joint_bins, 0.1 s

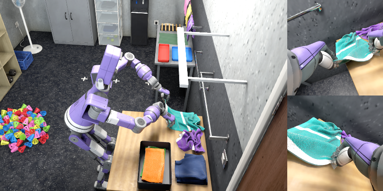R joints 92 6 -85 70 27 -76 85, 614 43 818, 5 1 -100, 97 -22 4, 0, tips 15 36 125, 22 51 126, 4 50 125, -12 47 122. L joints 121 62 -117 103 51 -31 72, 578 237 894, 9 -25 -96, -100 -1 -9, 0, tips 15 -40 125, 22 -51 126, 4 -47 125, -12 -47 121. Torso joints 418. Base. Camera 391 -1412 2391, 0 75 -66, 100 2 2

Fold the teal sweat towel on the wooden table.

131 137 130 142 129 126 128 0 128 128 128 128 128 128 128 128 128 128 128 128 130 127 128 127 129 128 126 0 128 128 128 128 128 128 128 128 128 128 128 128 128 128 128 128
